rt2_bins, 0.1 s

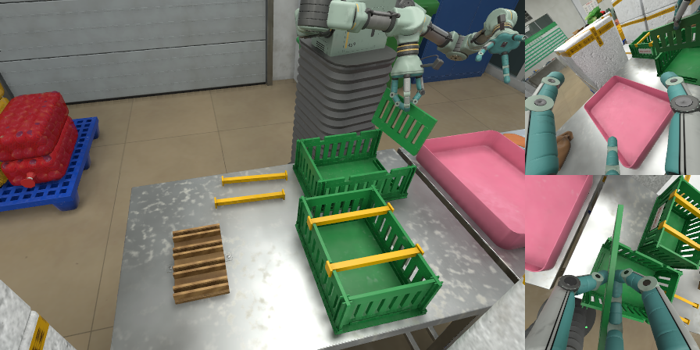R 551 -131 289, 47 -11 -88, -24 -97 -1, 2, tips 0 -13 145, 9 2 146, 1 6 141. L 521 285 357, 73 -62 -29, -64 -77 2, 142, tips 0 82 147, 71 -41 147, -71 -41 147. Base. Camera 1189 -857 776, -70 27 -67, 37 93 -1

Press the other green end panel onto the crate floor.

0 128 128 124 128 128 129 186 128 128 128 128 129 128 128 128 128 128 128 128 128 128 128 0 128 128 128 128 128 128 128 128 128 128 128 128
